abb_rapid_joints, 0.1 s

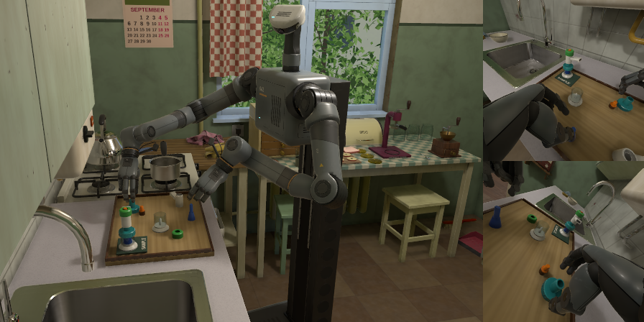R joints 43 44 -48 87 80 -55 -30, 624 -113 80, 1 4 -100, 42 91 4, 59, tips 17 9 124, 27 84 125, 6 85 125, -13 40 67. L joints 9 43 -57 134 -7 -83 127, 441 61 118, 26 -53 -80, -73 -66 20, 13, tips 17 -26 124, 25 -67 125, 6 -44 75, -13 -40 67. Torso joints 809. Camera 864 1374 726, -39 -86 -33, -91 41 2
T_ROB_R: MoveAbsJ [43.4,44.3,-47.5,87.1,79.9,-54.5,-30.0], vmax, fine, tool0;
T_ROB_R: g_MoveTo 58.6;
T_ROB_R: Set_thumb [17.1,9.4,123.8];
T_ROB_R: Set_index [27.0,84.4,124.5];
T_ROB_R: Set_middle [5.6,84.6,124.6];
T_ROB_R: Set_ring [-13.1,40.4,66.6];
T_ROB_L: MoveAbsJ [8.9,42.6,-56.8,134.5,-7.3,-83.3,126.9], vmax, fine, tool0;
T_ROB_L: g_MoveTo 12.7;
T_ROB_L: Set_thumb [17.0,-26.2,123.9];
T_ROB_L: Set_index [25.3,-66.8,125.0];
T_ROB_L: Set_middle [5.6,-44.0,74.9];
T_ROB_L: Set_ring [-13.1,-40.0,66.7];
Set_torso [808.7];

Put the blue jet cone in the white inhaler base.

T_ROB_R: g_MoveTo 59.2;
T_ROB_R: Set_thumb [17.2,9.1,123.8];
T_ROB_R: Set_index [27.0,85.1,124.5];
T_ROB_R: Set_middle [5.6,85.1,124.6];
T_ROB_R: Set_ring [-13.1,40.4,66.7];
T_ROB_L: MoveAbsJ [9.5,43.0,-57.5,134.0,-7.3,-82.9,127.8], vmax, fine, tool0;
T_ROB_L: g_MoveTo 12.9;
T_ROB_L: Set_thumb [17.1,-26.4,123.9];
T_ROB_L: Set_index [25.1,-66.4,124.4];
T_ROB_L: Set_middle [5.6,-44.0,75.0];
T_ROB_L: Set_ring [-13.1,-40.0,66.8];
